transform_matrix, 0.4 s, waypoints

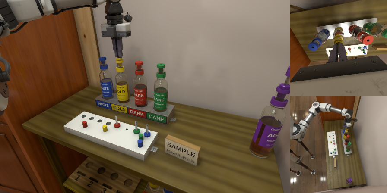R 767 103 275, 1 0 -100, 9 -100 0, 7. Base. Camera 176 -319 457, 78 40 -48, 44 -90 -4
matrix: 0.996 0.090 0.010 0.767 0.090 -0.996 0.004 0.103 0.011 -0.003 -1.000 0.275; gripper: 0.007
base: 0.000 0.000 0.000

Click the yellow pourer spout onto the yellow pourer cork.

matrix: 0.996 0.093 0.007 0.767 0.093 -0.996 0.007 0.104 0.008 -0.006 -1.000 0.262; gripper: 0.000
